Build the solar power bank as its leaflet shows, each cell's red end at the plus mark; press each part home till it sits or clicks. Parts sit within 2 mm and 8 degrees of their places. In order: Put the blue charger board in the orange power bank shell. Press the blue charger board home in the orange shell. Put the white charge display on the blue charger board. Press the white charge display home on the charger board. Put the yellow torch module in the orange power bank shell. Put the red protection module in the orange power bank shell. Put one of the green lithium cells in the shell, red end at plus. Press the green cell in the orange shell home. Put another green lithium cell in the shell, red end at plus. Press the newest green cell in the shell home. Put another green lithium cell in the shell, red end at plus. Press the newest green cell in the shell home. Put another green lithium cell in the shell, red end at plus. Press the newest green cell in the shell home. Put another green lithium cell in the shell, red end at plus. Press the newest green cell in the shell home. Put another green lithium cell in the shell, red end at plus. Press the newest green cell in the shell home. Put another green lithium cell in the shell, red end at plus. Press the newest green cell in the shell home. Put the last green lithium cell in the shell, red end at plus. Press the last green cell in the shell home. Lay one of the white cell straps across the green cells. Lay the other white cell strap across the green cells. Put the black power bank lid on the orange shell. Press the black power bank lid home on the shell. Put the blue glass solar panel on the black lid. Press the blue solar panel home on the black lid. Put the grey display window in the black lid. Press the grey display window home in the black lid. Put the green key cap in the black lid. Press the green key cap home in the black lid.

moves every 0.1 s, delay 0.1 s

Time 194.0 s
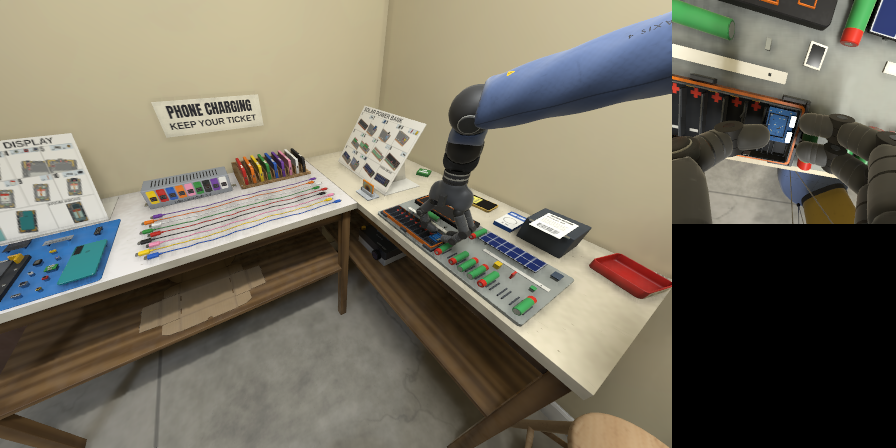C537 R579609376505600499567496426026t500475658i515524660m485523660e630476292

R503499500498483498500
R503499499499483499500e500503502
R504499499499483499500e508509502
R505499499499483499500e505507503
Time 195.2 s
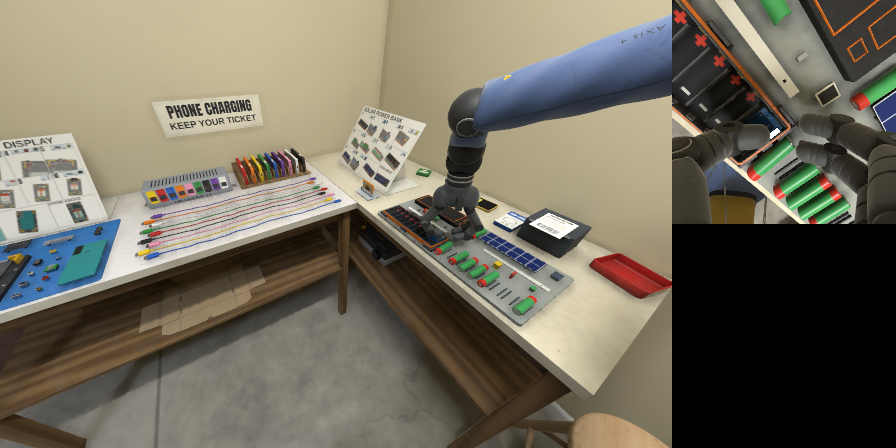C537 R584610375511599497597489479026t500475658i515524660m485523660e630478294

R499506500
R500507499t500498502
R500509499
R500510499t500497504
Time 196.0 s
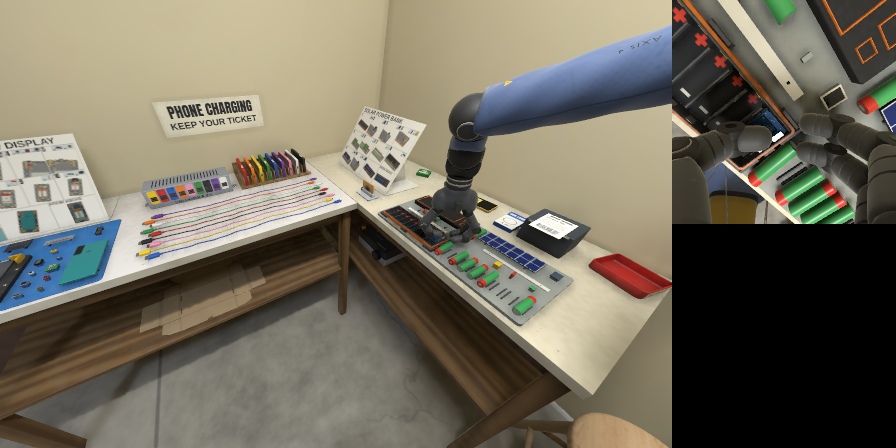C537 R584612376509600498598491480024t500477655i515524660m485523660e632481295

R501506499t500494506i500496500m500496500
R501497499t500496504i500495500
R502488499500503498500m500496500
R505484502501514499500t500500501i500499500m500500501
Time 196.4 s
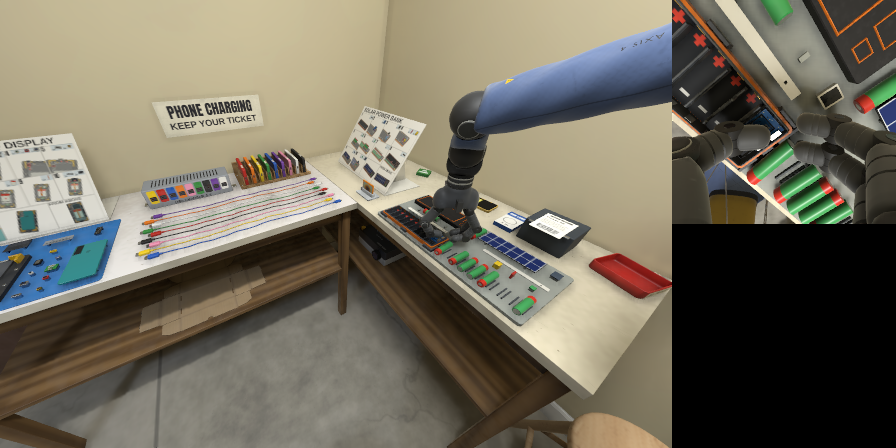C537 R585610376509600497597490478023t500474659i515520660m485520660e632479293

R510485505503527500500t500505498i500498499m500498499
R513491507503536502500t500507497i500497498m500497498
R514496507503539502500t500505500i500498500m500498500e517515497
R513499508503539502500t500500501e515515498
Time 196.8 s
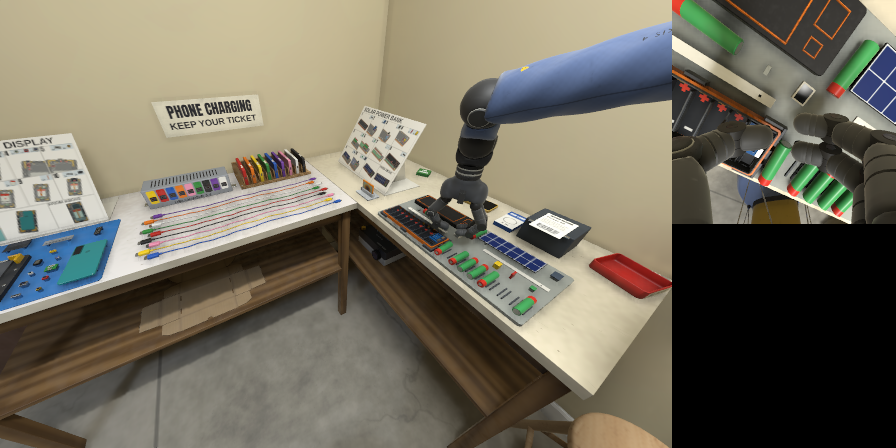C537 R590607378506600497577494437015t500480657i515517659m485518659e637483291

R512500507502537502500t500501500i500498500m500498500e515516499
R511502505501532502500t500499500i500500501m500500501e514517500
R510503505501527502500t500503499i500498499m500498499e512516500
R506505503501520501500t500500501i500500501m500500501
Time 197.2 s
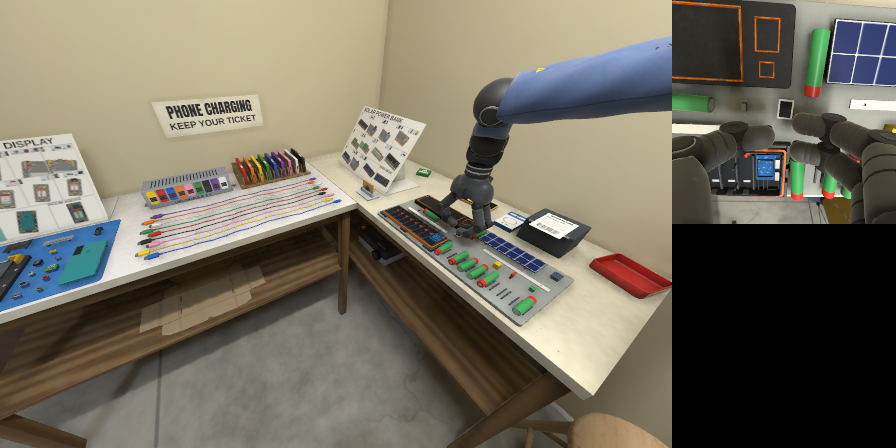C537 R595608381502600498539497408015t500480657i515517660m485517660e643488290

R502506502501514501500t500501501i500501500m500501500
R500503501500507500500
R500500500500502500500m500501500
hold
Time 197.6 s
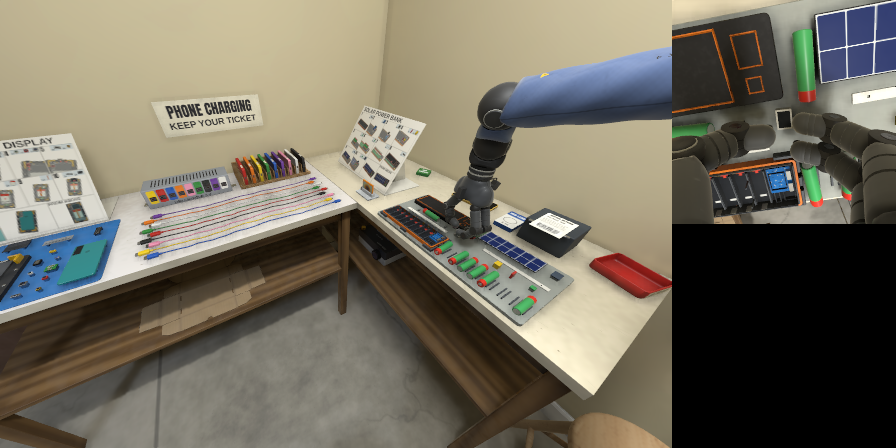C537 R596609382501600498527498404014t500481658i515517660m485518660e644491290

hold
hold
R499501499
R499504499
R499506499
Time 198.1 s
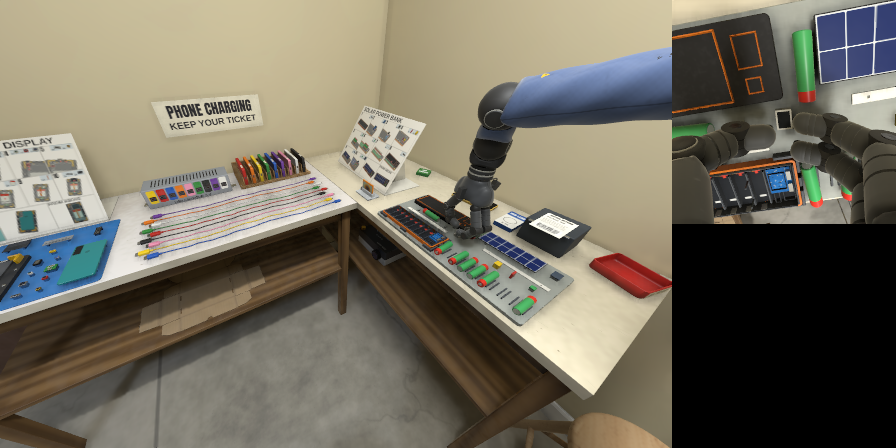C537 R596610382501600498527498404015t500481658i515517660m485518660e645492290

R498507500
R498506500
R499504499
R499501499
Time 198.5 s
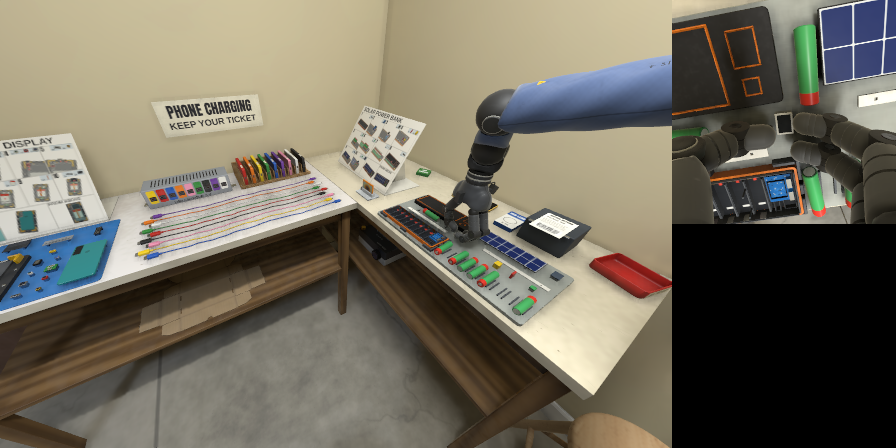C537 R596613382501600498527498404015t500481658i515517660m485518660e645493291

R499500499
Rt500504500i500496500m500496500
Rt500505500m500495500
R499499500i500495500
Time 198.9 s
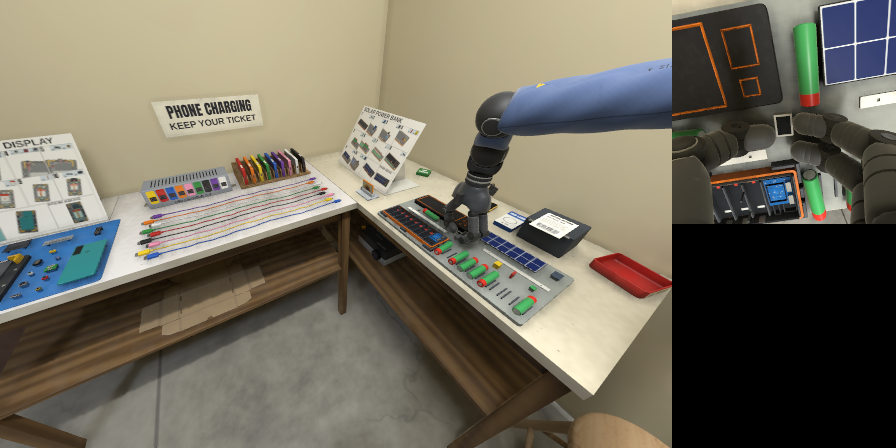C537 R596614381501600498527498404011t500482658i515516660m485516660e645494291

Rt500499500i500500499m500495500
Ri500500499m500495500
Rm500495500
Rm500495500
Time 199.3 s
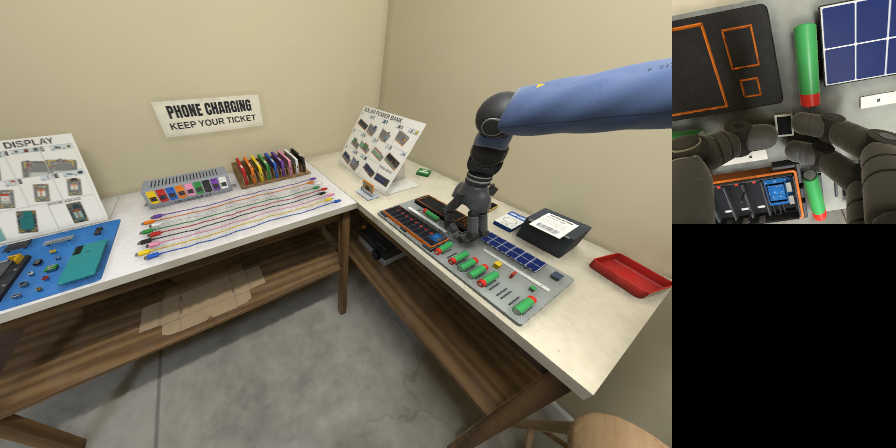C537 R596614382501600498527498404008t500482659i515516660m485510660e645494291

Rt500502499i500498499m500500499
Rt500504500i500497500m500498500
Rt500505500i500496500
Rt500501499i500499499m500499500
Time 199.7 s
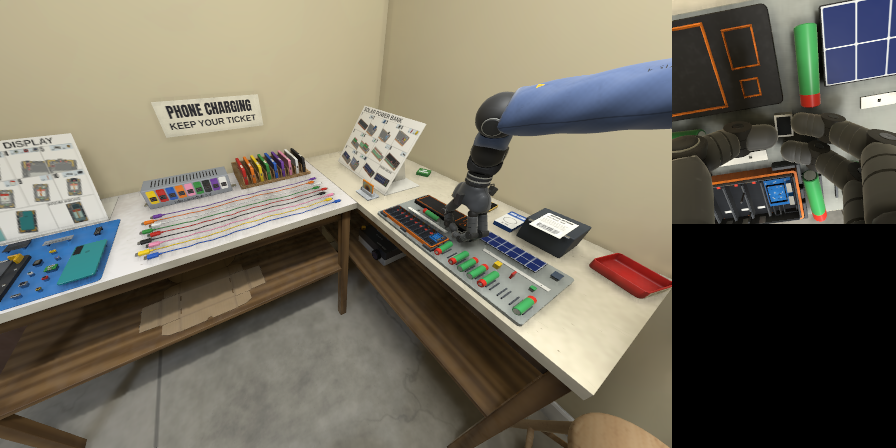C537 R596614382501600498527498404006t500483659i515516660m485508660e645494291

Rt500503498i500497498m500498499
R499498499t500503497i500496497
R498489499i500496498m500498499
R494479498t500504498i500495498m500498499
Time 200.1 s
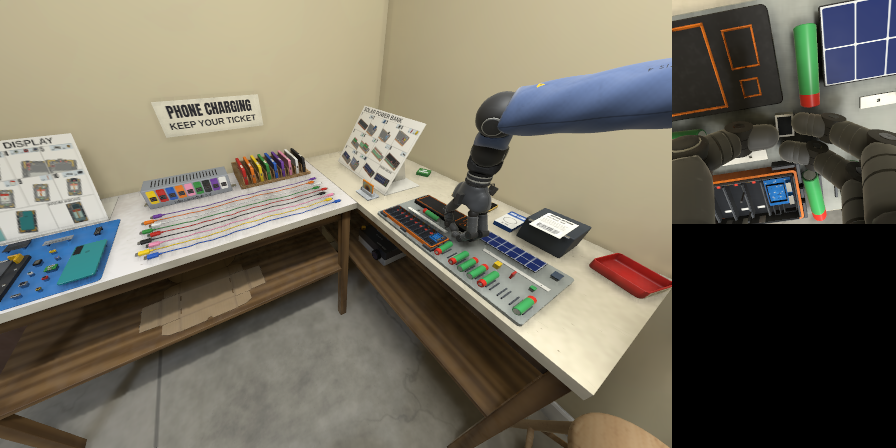C537 R596613381501600498527498404005t500484658i515516660m485506659e645493291

R480478495501498500500
R465483491500495500500e488489504
R459492490500494499500t500504498m500499500e485492509
R462498491500495499500e486497511
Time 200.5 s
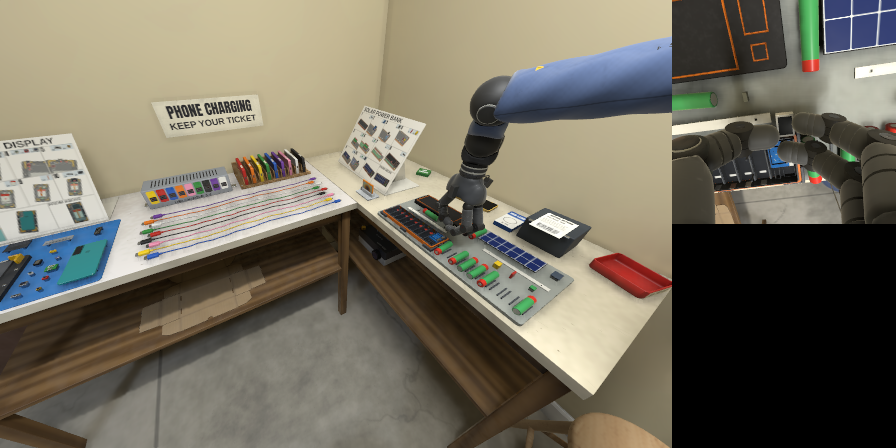C537 R584606379501600499532498405004t500484658i515517660m485504658e641488292

R472505493500496500500e492503510
R482507495500497501500
R491505497
hold
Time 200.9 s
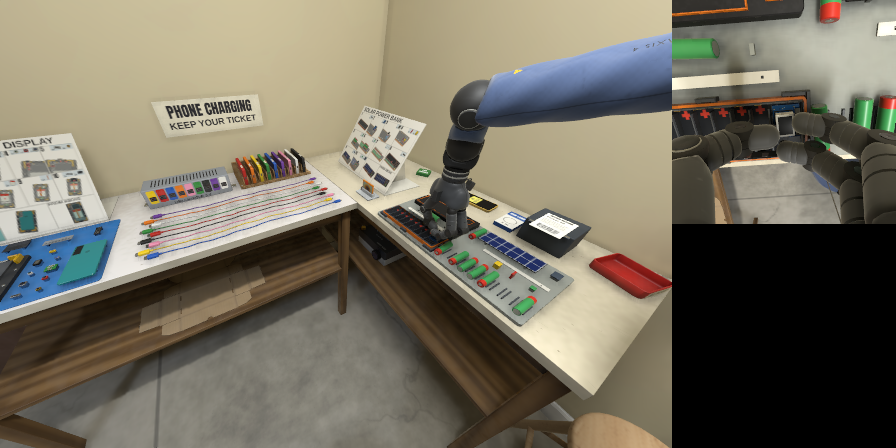C537 R576609377501600499536499407004t500484658i515517661m485504658e639488294

hold
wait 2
R498500500499501500500
R497501500498502499500
R498502500i500493497
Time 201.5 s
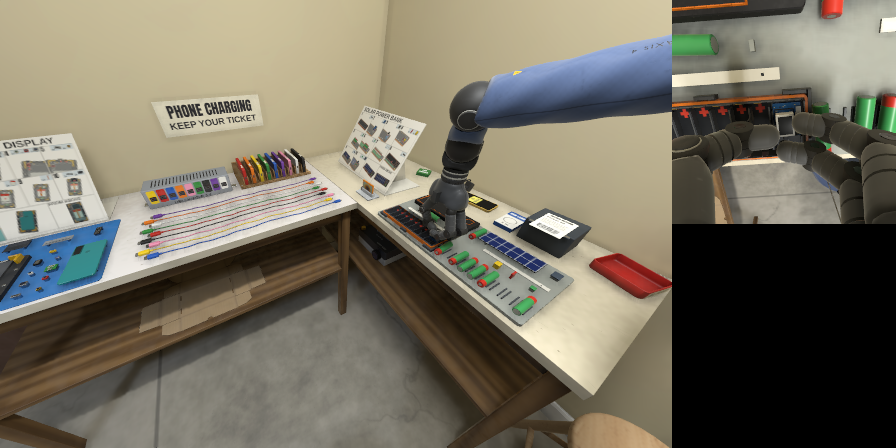C537 R576609377501600498535498406004t500484658i515517661m485504658e638489296

R499503500
hold
R499501499t500503499i500495498
Rt500501499i500498499
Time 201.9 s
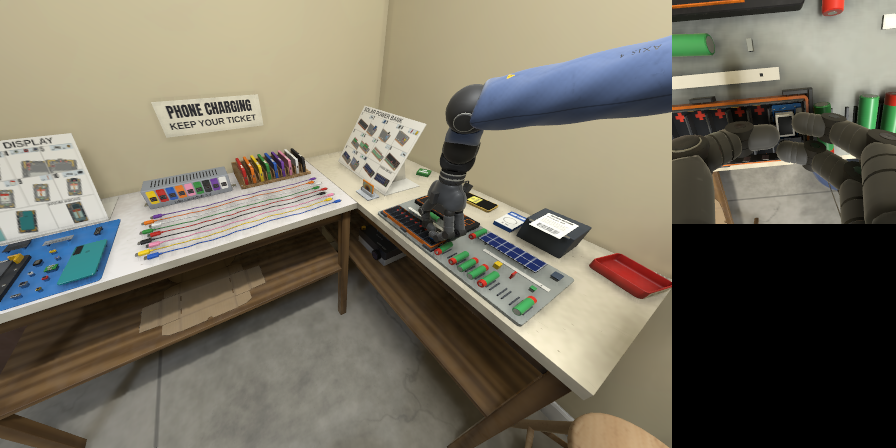C537 R576610377502600497535497406004t500484659i515517661m485504658e637489296

Rt500499500i500501500m500501500
Rt500498500i500503500m500503500
Rt500496500i500504500m500504500
Rt500497500m500511501
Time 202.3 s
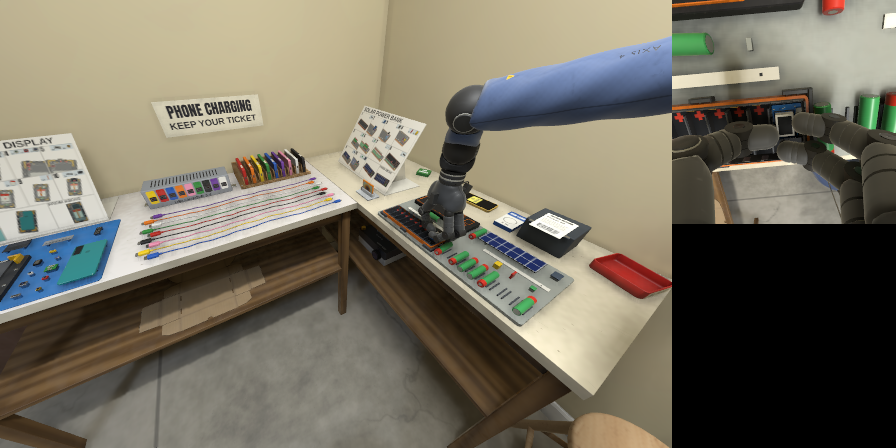C537 R576610377502600497535497406006t500483659i515518661m485505658e638489296

Ri500499500m500511501
Rm500509501
Rm500505501
R499495500t500501500
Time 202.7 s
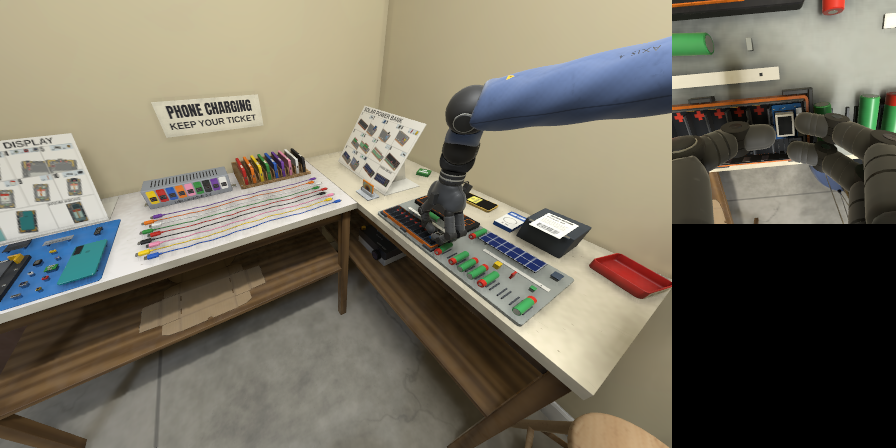C537 R576610377502600497535497406014t500480659i515518661m485516659e638490296

R499492500
R498493499
hold
R499498500
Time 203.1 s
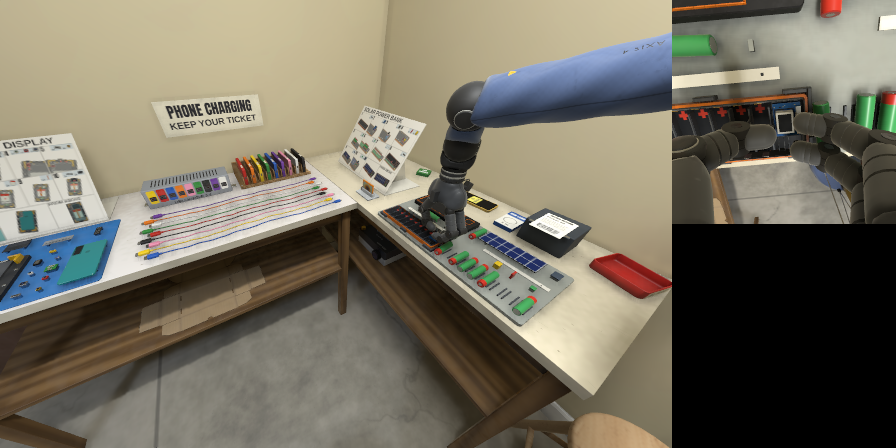C537 R576608377502600497535497406014t500481659i515518661m485517660e637489296

hold
hold
hold
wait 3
R505499491496500499500
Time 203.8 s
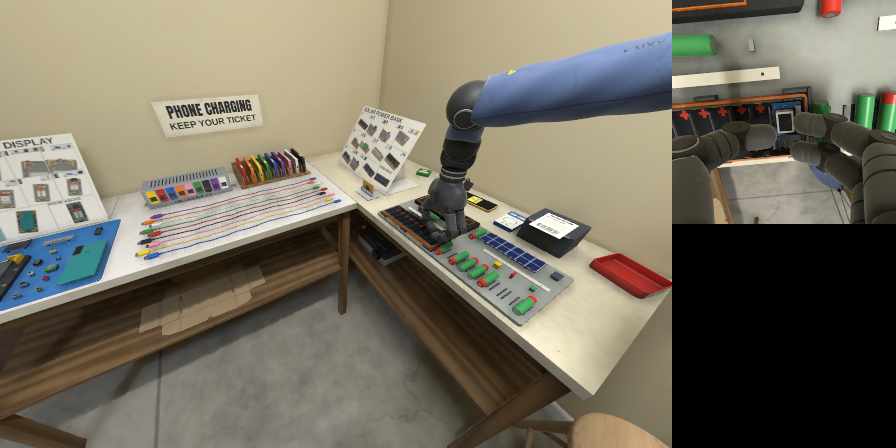C537 R576608377502600497535497406014t500481659i515518661m485517660e637489296

R511499485492500497500e489489501
R509499489e486485501
R502499496e489488501
R500503499e495497502
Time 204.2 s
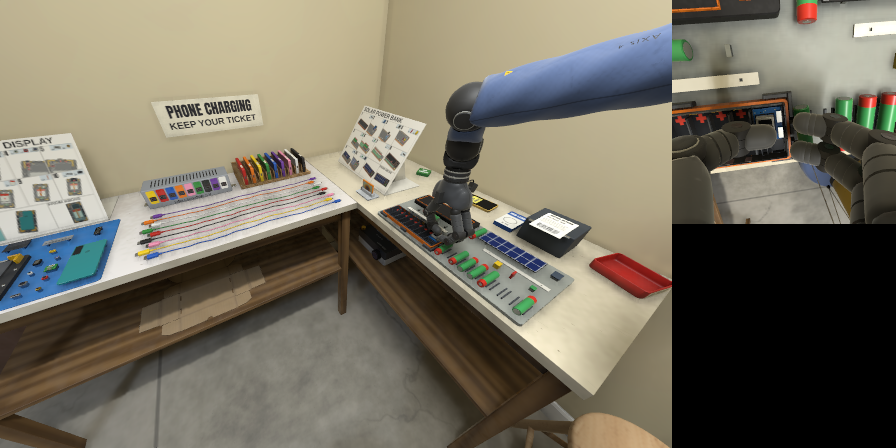C537 R579608373504599490535489407014t500481659i515518661m485517660e633483295

R500505499499500500500
R499505499
R499506499t500499501
hold
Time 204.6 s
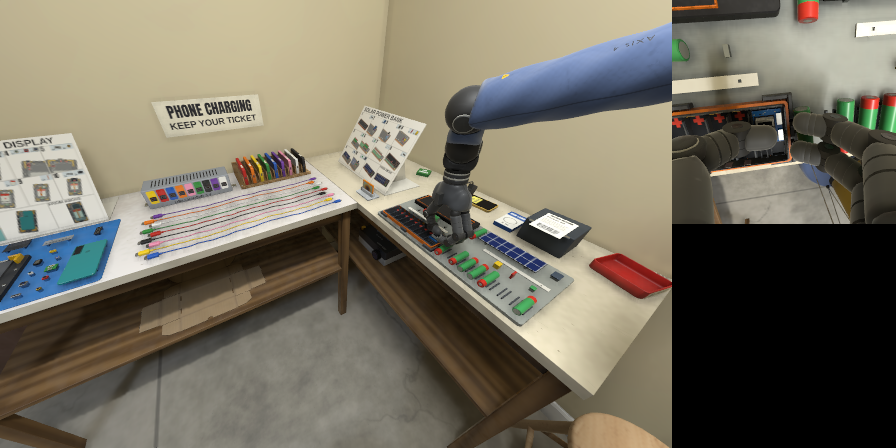C537 R579610373504599490535489407013t500482657i515518661m485517660e633484296

hold
Rt500498503
Rt500497504
R500502498t500500503i500498499m500498500
R503495495t500499502m500499500
R508488491500501500500t500501500i500496498m500497499
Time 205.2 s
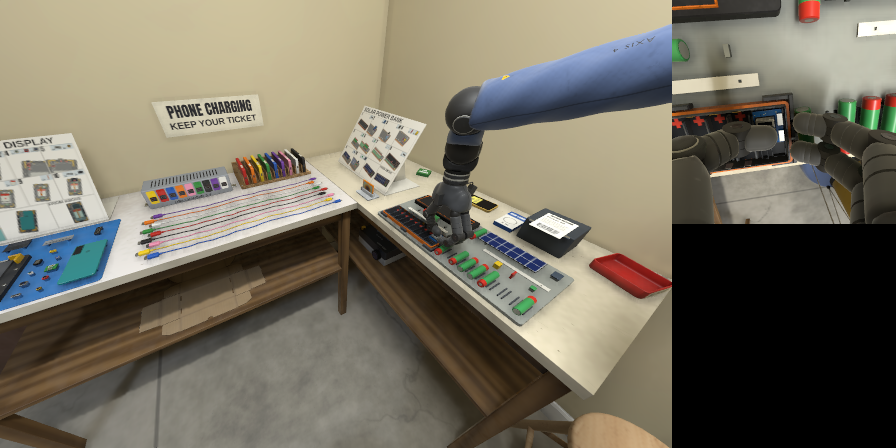C537 R579610373504599490535489407012t500482657i515517660m485517660e634483295

R520486480502502500500t500503499i500496499m500497499
R533489470503502500500m500497499
R541494463504503501500t500499501i500501501m500501501e543500454
R542498462504503501500t500499501e543504452
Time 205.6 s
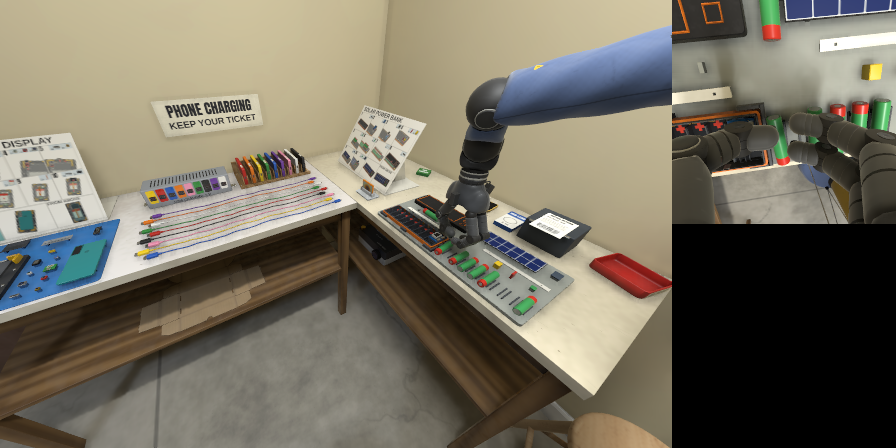C537 R588606365503600492533492406007t500484657i515513659m485514659e642482285

R537500466503503501500e538507456
R530502473502502501500e530508464
R520506481
R512508488500501500500
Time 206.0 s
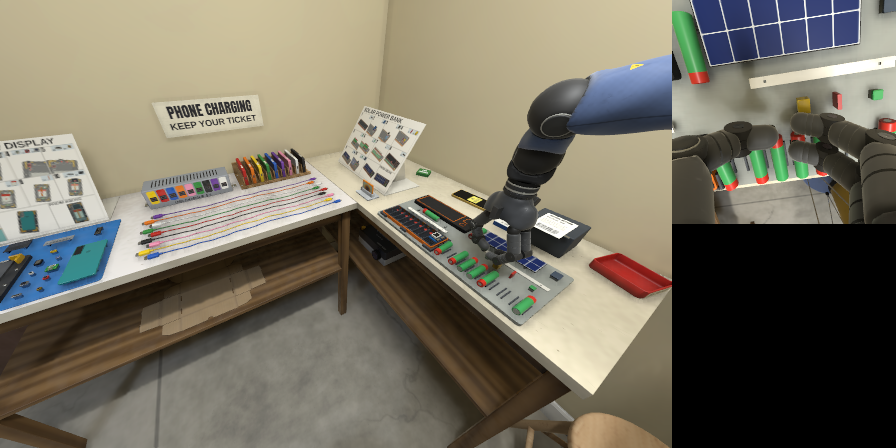C537 R604607351501600498529498404010t500483658i515515660m485516660e659484264

R505505495
R501501498
hold
hold
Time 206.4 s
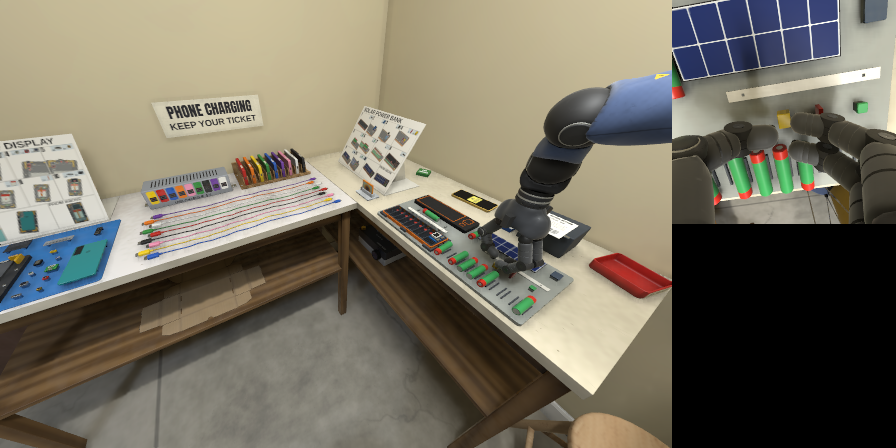C537 R607609349501600498528497404010t500483658i515515660m485516660e661485263

R499502499501499500500
R499505499
R499505499500499500500
R499503500
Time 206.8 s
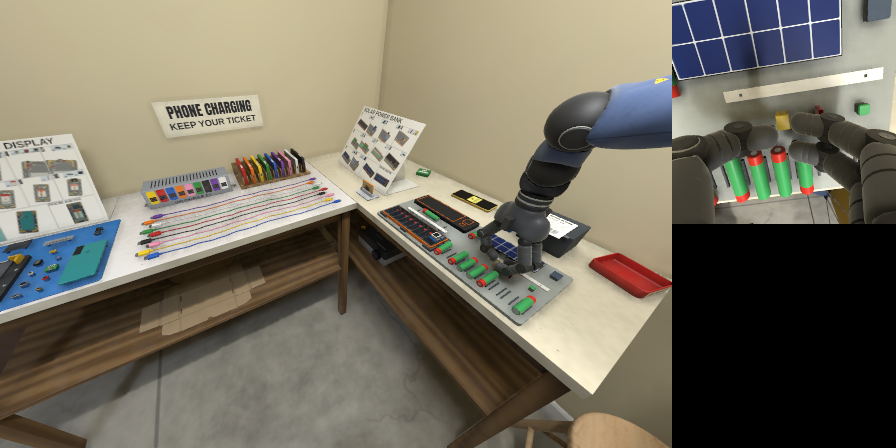C537 R607611349501600498529498404010t500483658i515515660m485516660e661486263

R499502500
R499501500
hold
Rt500504500i500496500m500496500
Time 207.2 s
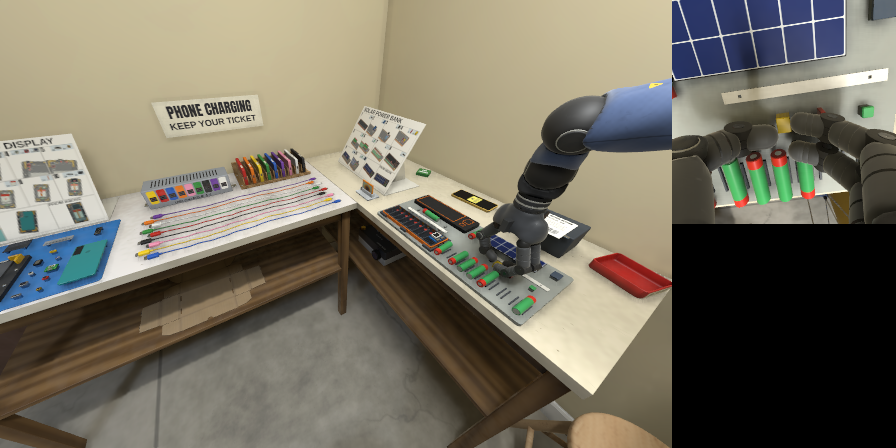C537 R607612349501600498530498404010t500483658i515515660m485516660e661487264

Rt500505500i500495500m500495500
Rm500495500
Rt500499500i500500499m500495500
Rt500500499i500498499m500498500
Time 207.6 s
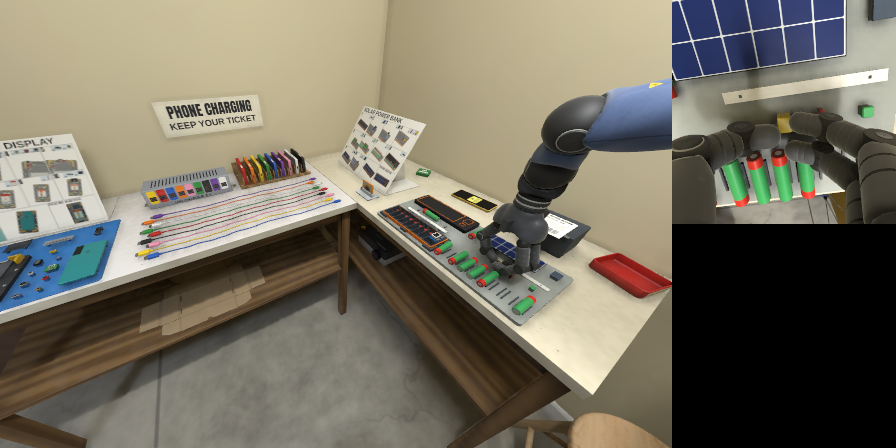C537 R607612349501600498530498404005t500485659i515514661m485511660e661487264

Rt500502498i500497498m500499499
Rt500504497i500496498m500499498
Rt500505498
Ri500495498m500499499
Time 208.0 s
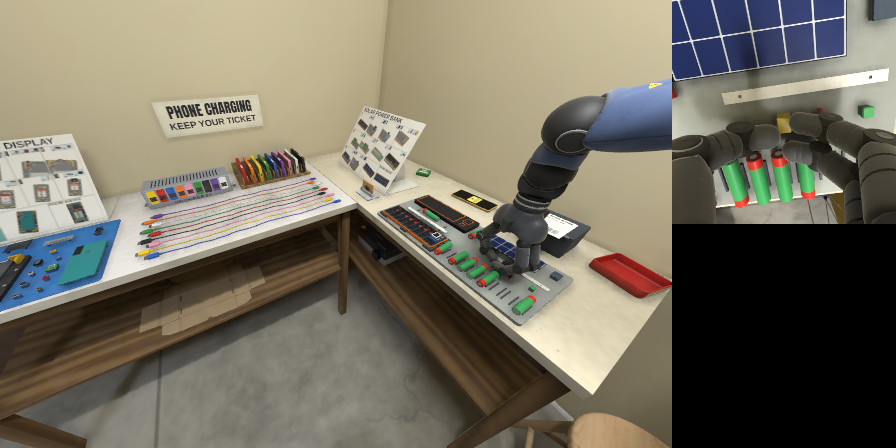C537 R607612349501600498530498404004t500485658i515514661m485509659e661487264

hold
hold
R499489499
R496480501
